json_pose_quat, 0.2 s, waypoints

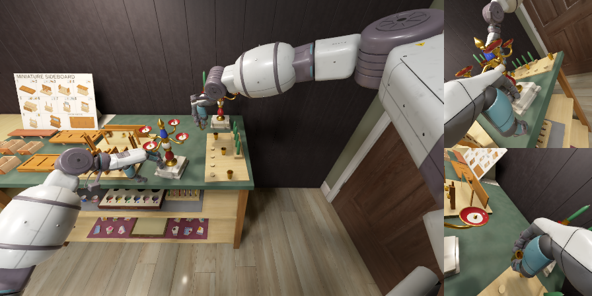R 885 -227 145, 1 1 -100, 99 15 1, 14, tips 21 40 153, 34 74 155, 9 75 154. L 770 41 43, 13 -34 -93, -30 88 -36, 61, tips 22 -17 153, 30 -99 155, 6 -99 155. Base. Head -24 40. Camera 218 -35 560, 71 -32 -63, -41 -91 0
{"right": {"position": [0.885, -0.227, 0.145], "rotation": [0.001, 0.651, 0.759, 0.004], "gripper": 0.014, "thumb": [0.021, 0.040, 0.153], "index": [0.034, 0.074, 0.155], "middle": [0.009, 0.075, 0.154]}, "left": {"position": [0.770, 0.041, 0.043], "rotation": [0.037, -0.160, 0.970, -0.180], "gripper": 0.061, "thumb": [0.022, -0.017, 0.153], "index": [0.030, -0.099, 0.155], "middle": [0.006, -0.099, 0.155]}, "base": [0.000, 0.000, 0.000], "head": [-0.422, 0.690]}

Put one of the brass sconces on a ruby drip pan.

{"right": {"position": [0.882, -0.200, 0.207], "rotation": [0.001, 0.528, 0.849, 0.003], "gripper": 0.000, "thumb": [0.023, 0.053, 0.149], "index": [0.032, 0.066, 0.152], "middle": [0.008, 0.069, 0.152]}, "left": {"position": [0.769, 0.041, 0.026], "rotation": [0.025, -0.160, 0.973, -0.163], "gripper": 0.046, "middle": [0.006, -0.090, 0.155]}, "base": [0.001, 0.000, -0.001], "head": [-0.416, 0.691]}
